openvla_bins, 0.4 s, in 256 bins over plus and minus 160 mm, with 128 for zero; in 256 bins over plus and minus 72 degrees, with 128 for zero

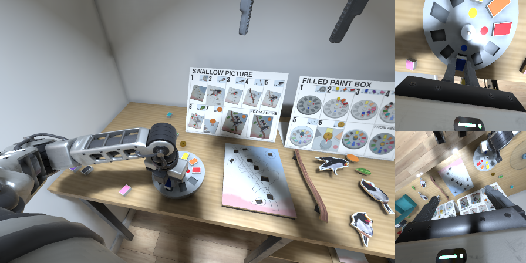R 127 -146 214, 0 74 67, -91 -28 31, 110. L -90 162 498, -5 69 72, 94 28 -20, 21. Base. Head 25 42. Camera 510, 0 -74 -67

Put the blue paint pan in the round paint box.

128 128 128 128 128 128 255 129 134 135 128 127 127 0 128 128 128 128 128
